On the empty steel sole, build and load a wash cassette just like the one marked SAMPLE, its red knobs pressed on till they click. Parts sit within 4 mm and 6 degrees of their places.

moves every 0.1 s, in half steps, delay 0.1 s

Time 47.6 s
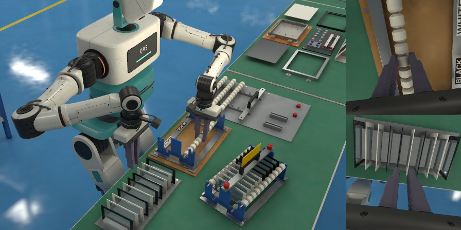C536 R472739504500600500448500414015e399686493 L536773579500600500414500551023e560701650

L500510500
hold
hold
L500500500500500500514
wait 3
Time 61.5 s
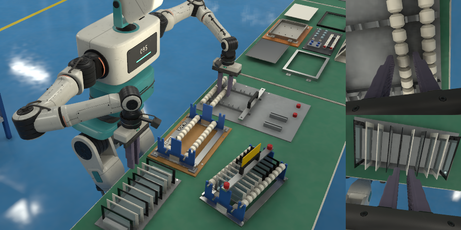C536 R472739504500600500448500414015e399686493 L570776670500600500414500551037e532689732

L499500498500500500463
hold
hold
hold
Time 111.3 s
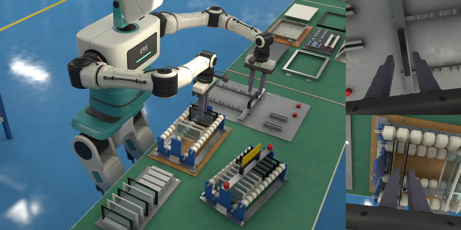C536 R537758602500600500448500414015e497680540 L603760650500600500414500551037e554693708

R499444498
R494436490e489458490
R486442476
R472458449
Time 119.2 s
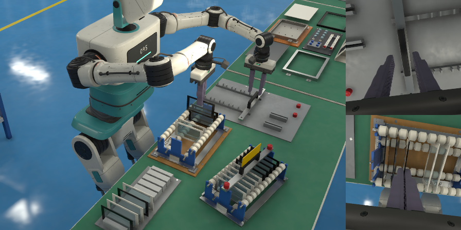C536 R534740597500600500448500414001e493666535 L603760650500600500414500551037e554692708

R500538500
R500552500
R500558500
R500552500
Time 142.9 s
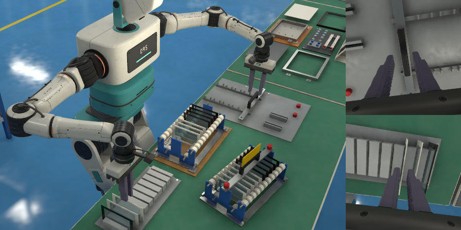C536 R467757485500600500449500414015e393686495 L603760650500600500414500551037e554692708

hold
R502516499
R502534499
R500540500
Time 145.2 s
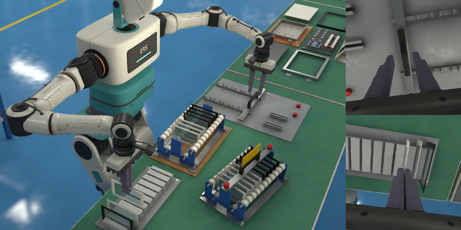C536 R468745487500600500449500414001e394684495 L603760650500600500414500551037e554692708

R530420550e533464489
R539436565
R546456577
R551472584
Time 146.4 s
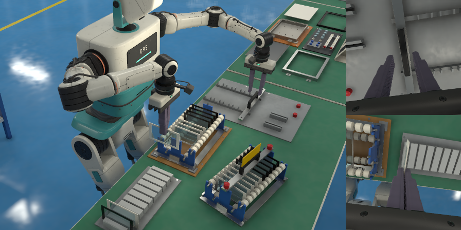C536 R500728539499600499448499414001e440659495 L603760650500600500414500551037e554692708

R555500588e588474538
R553502587e586482542
R549514582e581488545
R546528573e572498543
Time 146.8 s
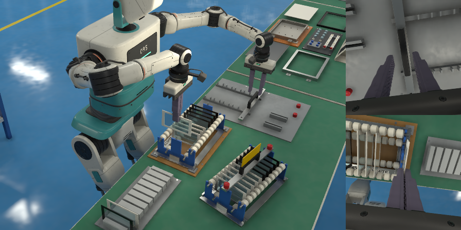C536 R511730558499600499448499414001e460654505 L603760650500600500414500551037e554692708

R533542550
R518550526
R508542509
R501524502
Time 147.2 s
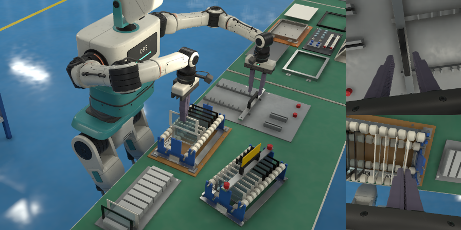C536 R516739566499600500448499414001e469658510 L603760650500600500414500551037e554692708

R500510500
hold
hold
hold
R499516498
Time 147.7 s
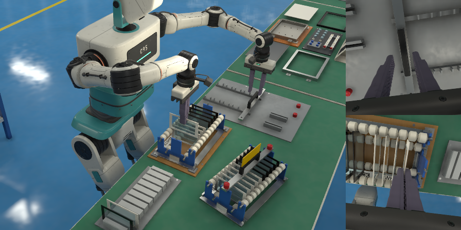C536 R516740566500600500448500414001e469658509 L603760650500600500414500551037e554692708

R501536497
R501552497
R500558500
R498552501e513520502
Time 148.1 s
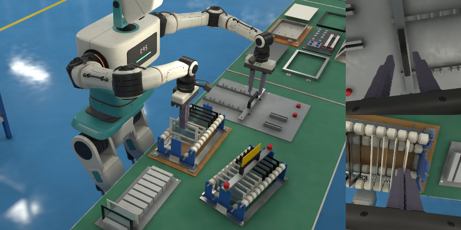C536 R516749565500600500449500414001e471664509 L603760650500600500414500551037e554692708

R500542500e507512500
R500528500
R500518500
R500508500
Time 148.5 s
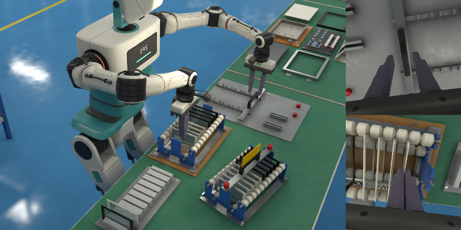C536 R516757566500600500449500414001e473666509 L603760650500600500414500551037e554693708

R500502500
hold
hold
R500500500500500500514
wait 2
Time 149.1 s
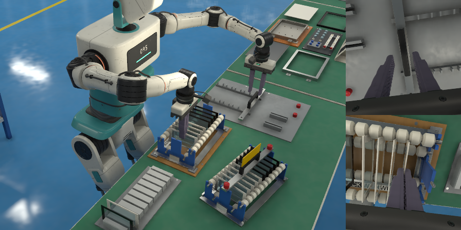C536 R516758566500600500449500414004e473666509 L603760650500600500414500551037e554692708

hold
hold
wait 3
R500472500
R499446498
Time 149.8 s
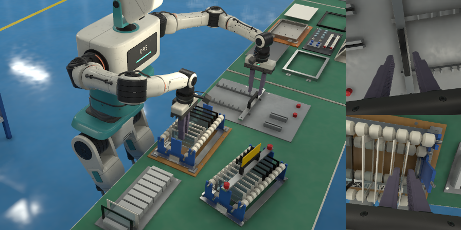C536 R516756565500600500448500414015e472665509 L603760650500600500414500551037e554693708

R492436491
R487440478
R471458452
R457476428e424496455
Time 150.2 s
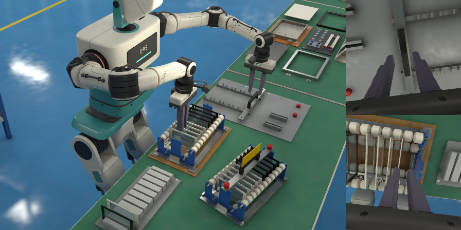C536 R513743560500600500449500414015e464660505 L603760650500600500414500551037e554693708

R448492414e410504451
R446500411e405514454
R446506411e404522460
R446508411e403526467
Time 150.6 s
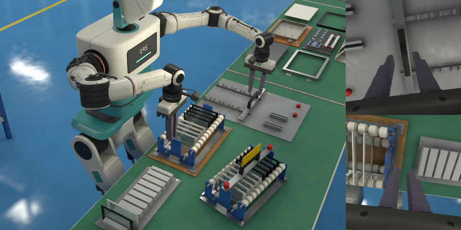C536 R502743543500600501449501414015e448662497 L603760650500600500414500551037e554693708

R446510411e400530474
R445510409e401532483
R445510409e406532491
R446510411
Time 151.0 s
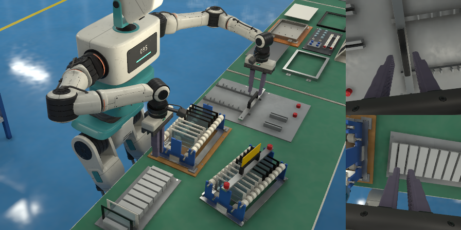C536 R489745521500600501449501414015e420671490 L603760650500600500414500551037e554692708

R446510411
R448510410
R447510408
R445510409
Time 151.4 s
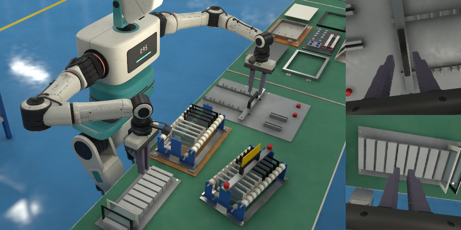C536 R477747501500600501449501414015e402680492 L603760650500600500414500551037e554692708

R446514411
R450520413
R458530427
R467536445
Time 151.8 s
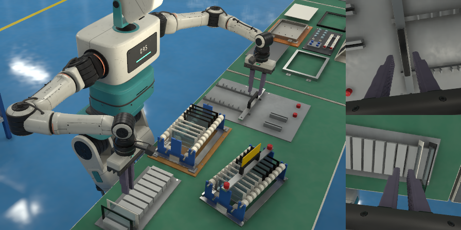C536 R467751484500600501449501414015e394684495 L603760650500600500414500551037e554692708

R481530469
R494520487
R501510497
hold
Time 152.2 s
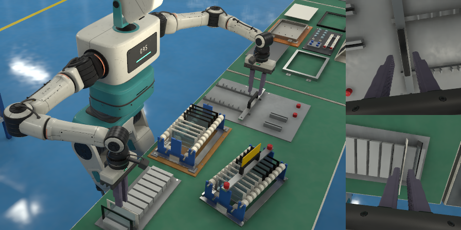C536 R464757478500600500449500414015e391686496 L603760650500600500414500551037e554692708

hold
hold
R500516500
R501534502
R501540502
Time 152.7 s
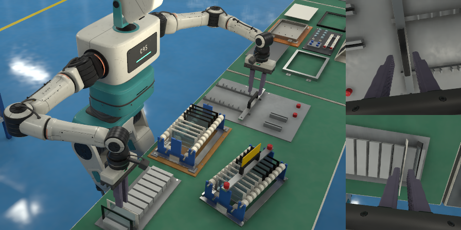C536 R464759479500600500449500414015e391687496 L603760650500600500414500551037e554692708

R500536500
R500526500
R500516500
hold
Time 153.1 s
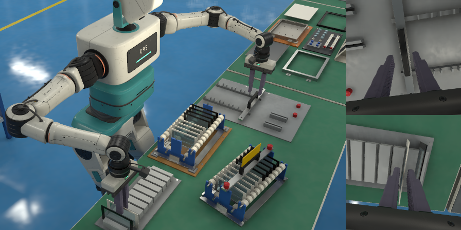C536 R464766479500600500449500414015e392687496 L603760650500600500414500551037e554692708

hold
R500500500500500500485
hold
hold
hold
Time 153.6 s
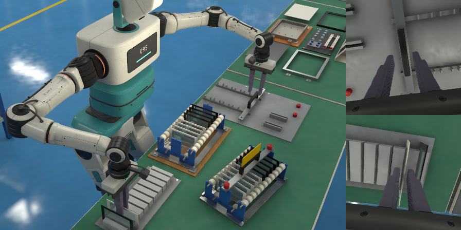C536 R464767479500600500449500414015e392687496 L603760650500600500414500551037e554692708

hold
hold
hold
hold
R500472500
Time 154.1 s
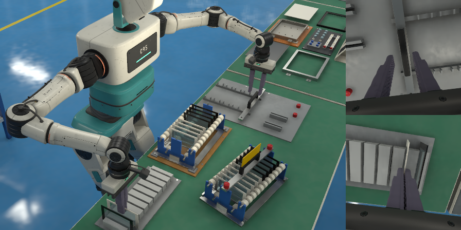C536 R464767479500600500449500414001e392687496 L603760650500600500414500551037e554692708

R500442500
R501416502
R504402507
R512400521
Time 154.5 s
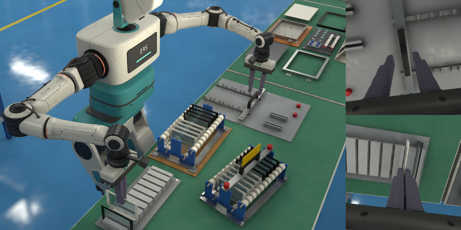C536 R464752479500600500448500414001e391686496 L603760650500600500414500551037e554692708

R521408534
R532422553e529468490
R541438569e537460487 Le502504499
R547458579e544458488
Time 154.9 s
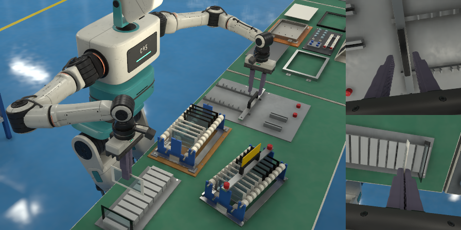C536 R471732490500600499449500414001e397679494 L603760650500600500414500551037e554692708

R552474586
R554486589
R555496591
R556500590
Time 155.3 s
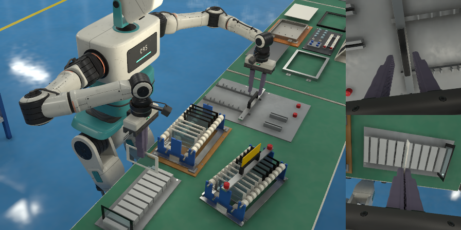C536 R482728510499600499448499414001e411671492 L603760650500600500414500551037e554693708

R556500590e575458501
R556500593e580454508
R556500593e584460512
R557502592e590466518
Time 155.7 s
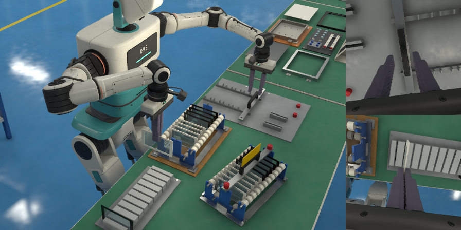C536 R493728527499600499449499414001e424663492 L603760650500600500414500551037e554693708

R557502592e593468526
R557500592e591468534
R556502590
R551512581
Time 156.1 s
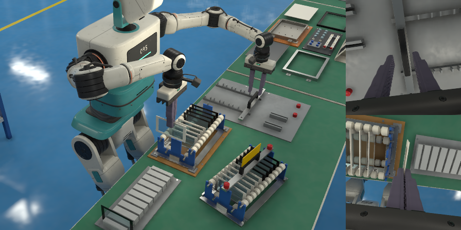C536 R505728547499600499448499414001e445655499 L603760650500600500414500551037e554693708

R543524568
R530542545
R517554525
R508544509
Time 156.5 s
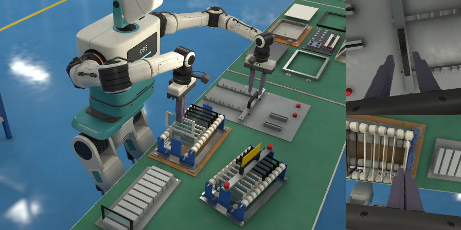C536 R513737560499600499448499414001e463656506 L603760650500600500414500551037e554693708

R502526503e504506500
hold
R500502500
hold
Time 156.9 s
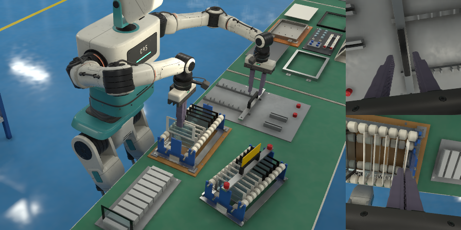C536 R513740561500600500449500414001e464657507 L603760650500600500414500551037e554693708

hold
R500518500
R500536500
R502552499
R499558498
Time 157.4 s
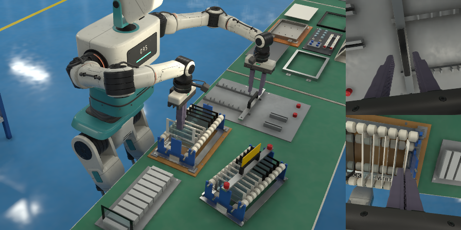C536 R513746561500600500448500414001e466660506 L603760650500600500414500551037e554693708

R500552500
R500540500
R500528500
R500518500e504502502
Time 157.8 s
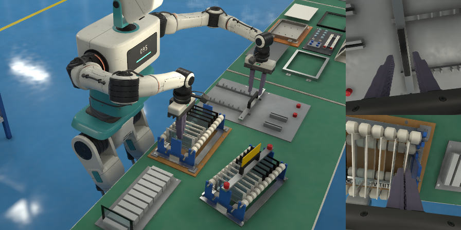C536 R513756560500600500449500414001e468665506 L603760650500600500414500551037e554693708

R500508500
hold
R500500500
hold
R500500500500500500514
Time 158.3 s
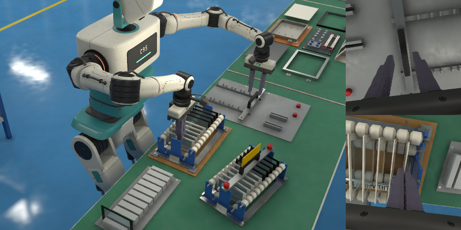C536 R513758561500600500449500414001e468665506 L603760650500600500414500551037e554693708

hold
hold
hold
hold
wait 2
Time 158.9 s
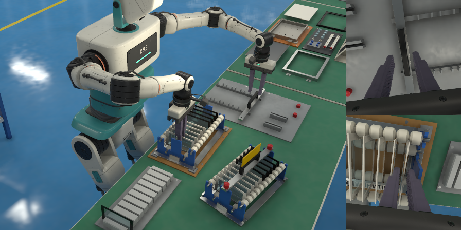C536 R513758561500600500449500414015e468665506 L603760650500600500414500551037e554693708

hold
hold
hold
R500472500
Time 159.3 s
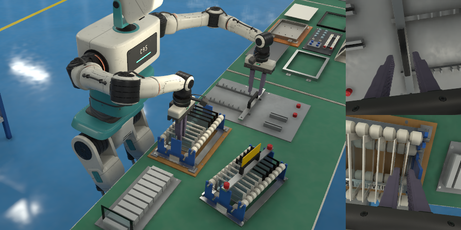C536 R513758560500600500449500414015e468665506 L603760650500600500414500551037e554693708

R499440498
R497426495
R492432486
R478458464
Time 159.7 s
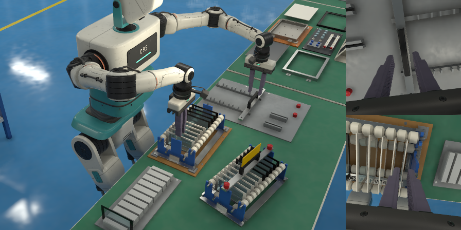C536 R513747560500600500449500414015e465660506 L603760650500600500414500551037e554693708

R463484443500500500500e435496466
R451502422e419508458
R446508411e406520456
R443510406e400528462
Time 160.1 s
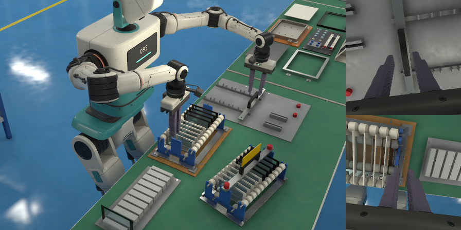C536 R504742546501600500449501414015e445661496 L603760650500600500414500551037e554693708

R443510406e398532470
R443510406e399534479
R443510406e401536487
R443510406
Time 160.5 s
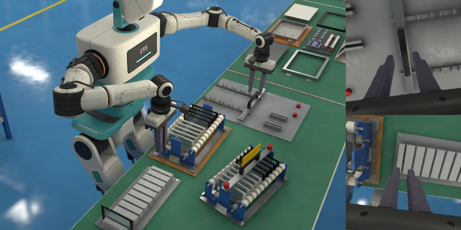C536 R491744525501600501449501414015e421669491 L603760650500600500414500551037e554693708

R443510406
R445508405
R444508403
R444510403
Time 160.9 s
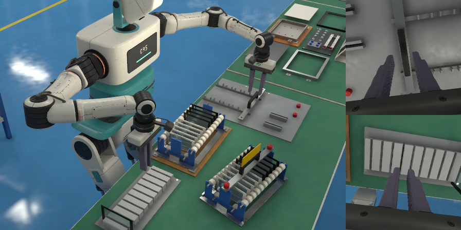C536 R479746504501600501449501414015e402679492 L603760650500600500414500551037e554693708

R445512405
R445512405
R446516406
R452528419
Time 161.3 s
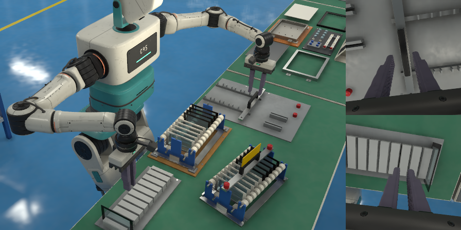C536 R467749484501600501449501414015e391686496 L603760650500600500414500551037e554693708

R462536437
R480532463
R494522487
R501510497
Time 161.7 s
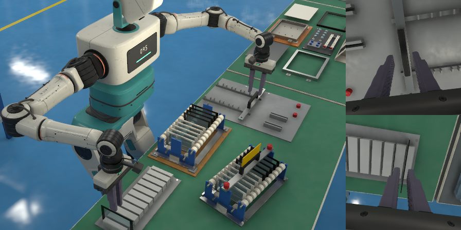C536 R460755473500600501449501414015e389687497 L603760650500600500414500551037e554693708

hold
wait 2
R500500500
R500502500
R500518500
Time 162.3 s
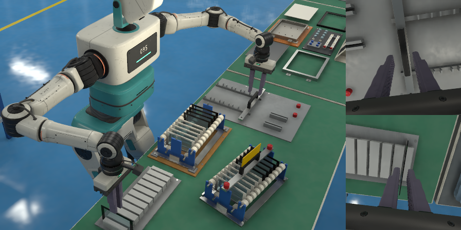C536 R460757472500600500449500414015e389687497 L603760650500600500414500551037e554693708

R500534500
R500538500
R498536501
R498526501
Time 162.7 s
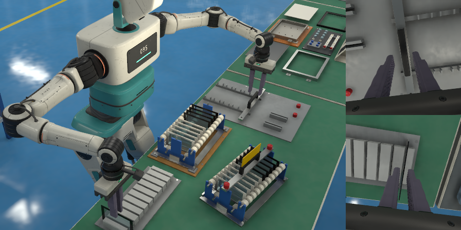C536 R460763472500600500449500414015e389688497 L603760650500600500414500551037e554693708

R500516500
hold
R500502500
R500500500500500500485
